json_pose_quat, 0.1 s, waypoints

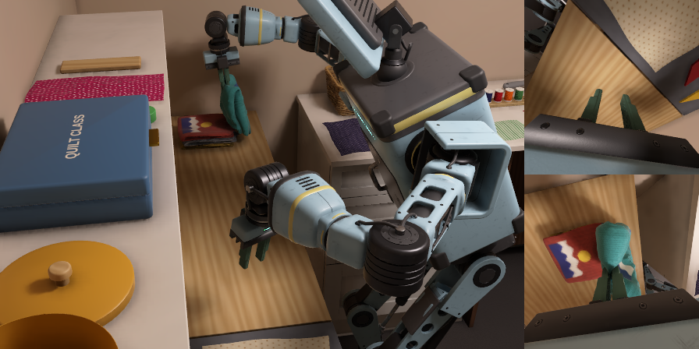R 420 -649 194, -11 0 -99, -99 -1 11, 5. L 460 222 161, 13 -14 -98, 87 50 5, 34. Base. Camera 601 1244 990, -13 -85 -52, -99 16 -1
{"right": {"position": [0.420, -0.649, 0.194], "rotation": [0.040, 0.709, -0.703, -0.037], "gripper": 0.005}, "left": {"position": [0.460, 0.222, 0.161], "rotation": [0.094, 0.499, 0.861, -0.028], "gripper": 0.034}, "base": [0.000, 0.000, 0.000]}

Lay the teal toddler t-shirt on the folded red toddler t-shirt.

{"right": {"position": [0.439, -0.648, 0.190], "rotation": [0.026, 0.710, -0.703, -0.026], "gripper": 0.003}, "left": {"position": [0.461, 0.221, 0.161], "rotation": [0.095, 0.504, 0.858, -0.025]}, "base": [-0.001, 0.000, 0.000]}
